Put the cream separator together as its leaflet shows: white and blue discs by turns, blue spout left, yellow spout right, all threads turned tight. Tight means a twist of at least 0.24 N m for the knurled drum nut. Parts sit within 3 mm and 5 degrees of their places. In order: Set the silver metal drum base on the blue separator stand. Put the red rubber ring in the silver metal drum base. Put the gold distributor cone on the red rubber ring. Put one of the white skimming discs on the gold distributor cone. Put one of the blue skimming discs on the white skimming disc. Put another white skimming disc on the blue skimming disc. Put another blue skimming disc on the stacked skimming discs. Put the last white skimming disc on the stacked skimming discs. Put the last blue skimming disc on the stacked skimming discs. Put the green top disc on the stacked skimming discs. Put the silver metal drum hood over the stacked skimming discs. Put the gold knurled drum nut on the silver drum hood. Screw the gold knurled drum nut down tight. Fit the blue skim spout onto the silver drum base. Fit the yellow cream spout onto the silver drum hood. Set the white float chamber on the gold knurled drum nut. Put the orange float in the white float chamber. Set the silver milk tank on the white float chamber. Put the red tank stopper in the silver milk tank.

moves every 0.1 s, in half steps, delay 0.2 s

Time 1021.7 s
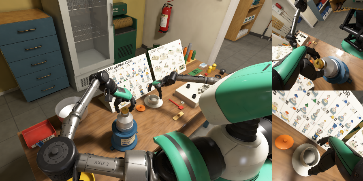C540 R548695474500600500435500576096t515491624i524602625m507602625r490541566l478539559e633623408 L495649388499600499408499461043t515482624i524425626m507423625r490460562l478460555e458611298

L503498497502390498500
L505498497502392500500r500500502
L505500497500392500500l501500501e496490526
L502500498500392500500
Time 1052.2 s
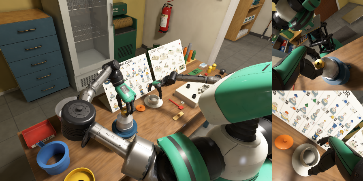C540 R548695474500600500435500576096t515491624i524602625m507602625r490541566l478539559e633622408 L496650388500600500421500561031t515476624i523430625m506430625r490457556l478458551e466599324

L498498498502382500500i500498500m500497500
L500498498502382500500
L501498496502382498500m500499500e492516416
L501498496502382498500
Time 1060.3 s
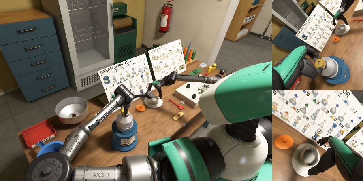C540 R548695474500600500435500576096t515491624i524602625m507602625r490540566l478539559e633621408 L496650388499600500515500401024t516472624i523430625m505434624r490460561l479460555e459606285

L503500497500524500500
L503500497500522500500t499466485m500515494l500499498
L503500497500524498500
L501500496500524498500t497467486m501514494r499499499
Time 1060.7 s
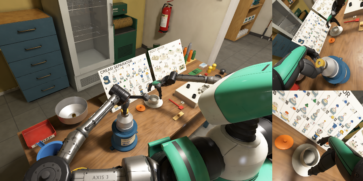C540 R547695474500600500435500576096t515491624i524602625m507602625r490540566l478539559e633621408 L495650388499600500499500400024t519471624i523430625m505435624r490459557l479460553e459607284

L501500496500524500500
L503500495500524500500
L503500495500524500500t495468486i499520493m501513494r500498499l500499499
L503500495500524500500
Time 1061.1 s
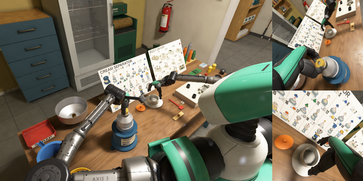C540 R547695474500600500435500576096t515491624i524602625m507602625r490541566l478539559e633621408 L495650388500600500484500401024t520471624i523430625m505435624r490459556l478459552e459608283

L503500495500522500500
L503500495500516500500
Lt494468486i498520494m501514494
hold
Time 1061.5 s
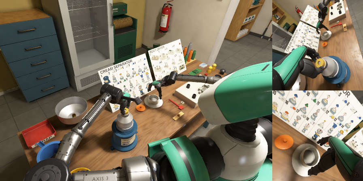C540 R547695474500600500435500576096t515491624i524602625m507602625r490540566l478539559e633621408 L495650388499600500469500405024t520471624i524430625m505435624r490457556l478458551e459608283

hold
L505500495498496500500t495483494i498510497m501507497
L505500495498490500500t501500500i499500500m500501500
L505500495500488500500t500501500i500499500m500499500
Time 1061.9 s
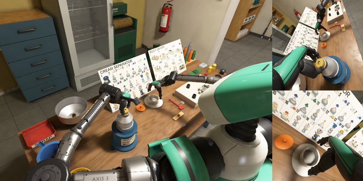C540 R547695474500600500435500576096t515491624i524602625m507602625r490540566l478539559e633621408 L495650388499600501467500406024t519471624i525430625m505435625r490457556l478458551e459608283

L503500495500488500500t500501500i500499500m500498500
L503500495500492500500t500501500i500498500m500498500
Lt500502500i500497500m500498500
Lt498507500i500494500m501494500r500502504l500501503
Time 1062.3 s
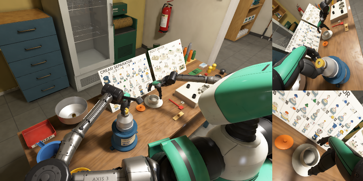C540 R548695474500600500435500576096t515491624i524602625m507602625r490540566l478539559e633621408 L495650388500600500475500403029t520474624i524428625m505432625r490457556l478458551e459608283

L501502496t497506500i500496500m501493500
Lt497505500i499500500m501495500r500502507l501502506
Lt497502500i500503500m501499500l501501503
Li500503500m501501500r500500504l500500503
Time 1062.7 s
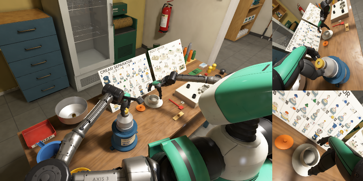C540 R548695474500600500435500576096t515491624i524602625m507602625r490541566l478539559e633621408 L496650388499600500475500403040t518479624i524423625m505425625r490459559l478459554e459608283

L500502498r500500502l500500502
Lr500500502
Lr500500502
Ll501500501
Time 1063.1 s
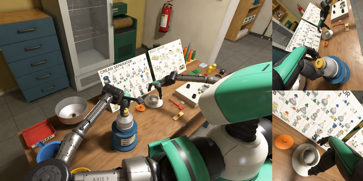C540 R548695474500600500435500576096t515491624i524602625m507602625r490540566l478539559e633621408 L495651388499600500475500403040t515481624i524426625m506425625r490459564l478460558e459609283

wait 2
L501500496500502500500t500495500i500505500m500505500l500501501
L501500496500506500500t500489500i500511500m500511500
L501502496500508500500t500489500i500511500m500511500
Lt500495499i499502499m500501499r500500499l500500499
L501502494500504500500t502481494i498507497m499505496r500500497l500500498
